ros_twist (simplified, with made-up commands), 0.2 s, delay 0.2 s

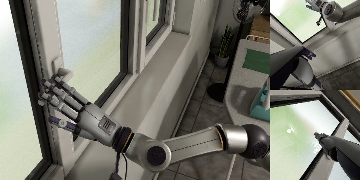R 798 -21 1291, 92 -22 -32, 36 13 93, 37, tips 62 114 82, 34 164 99, 6 173 108, -22 162 104. L 394 212 1186, 0 0 -100, -100 0 0, 106, tips 17 12 136, 28 -115 137, 5 -116 138, -18 -116 134. Camera 510 476 1806, 16 -79 -60, -97 -23 4

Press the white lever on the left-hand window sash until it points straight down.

right_twist: {linear: {x: -0.014, y: -0.088, z: -0.034}, angular: {x: -0.72, y: 0.23, z: -0.05}}
right_gripper: {position: 0.024}
right_thumb: {thumb_x: 0.000, thumb_y: 0.000, thumb_z: 0.000}
right_index: {index_x: -0.003, index_y: -0.008, index_z: 0.011}
right_middle: {middle_x: 0.000, middle_y: 0.000, middle_z: 0.000}
right_ring: {ring_x: 0.000, ring_y: 0.000, ring_z: 0.000}
left_twist: {linear: {x: 0.000, y: 0.000, z: 0.000}, angular: {x: 0.00, y: 0.00, z: 0.00}}
left_gripper: {position: 0.106}
left_thumb: {thumb_x: 0.000, thumb_y: 0.000, thumb_z: 0.000}
left_index: {index_x: 0.000, index_y: 0.000, index_z: 0.000}
left_middle: {middle_x: 0.000, middle_y: 0.000, middle_z: 0.000}
left_ring: {ring_x: 0.000, ring_y: 0.000, ring_z: 0.000}
